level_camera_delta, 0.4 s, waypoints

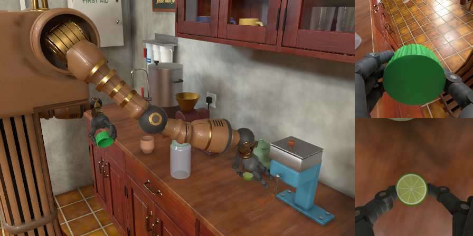R 298 659 1056, 23 91 36, 84 0 -55, 35, tips 0 -30 145, 23 87 141, 0 22 146, -23 87 141. L -347 598 1282, 36 50 -79, -92 34 -20, 69, tips 0 44 145, 23 -36 147, 0 -43 147, -23 -37 147. Camera 704, 0 36 93, 100 -1 0

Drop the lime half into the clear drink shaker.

R462443516509482498485t500509498i500496502m500485495r500494502 L500500500500500500485t500470494i500517497m500517498r500517497
